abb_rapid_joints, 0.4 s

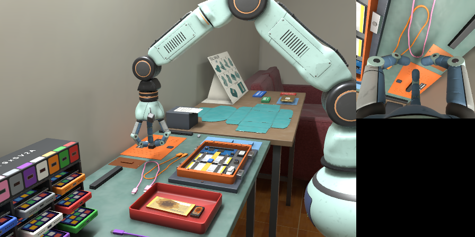R joints -6 29 88 -1 53 8, 522 60 71, 0 0 -100, 100 -1 0, 26, tips 0 -21 133, 18 11 132, -18 11 132. Torso joints 192. Base. Camera 43 994 445, 37 -89 -26, -93 -37 -3
MoveAbsJ [-6.3,28.8,88.0,-1.3,52.9,7.7], vmax, fine, tool0;
g_MoveTo 25.7;
Set_thumb [0.0,-21.0,132.8];
Set_index [17.9,10.8,132.5];
Set_middle [-17.9,10.6,132.5];
Set_torso [191.7];
Set_base [0.0,0.0,0.0];

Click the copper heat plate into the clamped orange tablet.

MoveAbsJ [-6.2,40.3,69.2,-1.2,59.7,7.4], vmax, fine, tool0;
g_MoveTo 26.1;
Set_thumb [0.0,-21.2,132.7];
Set_index [17.7,10.8,132.6];
Set_middle [-17.7,10.6,132.5];
Set_base [-0.1,0.0,0.0];
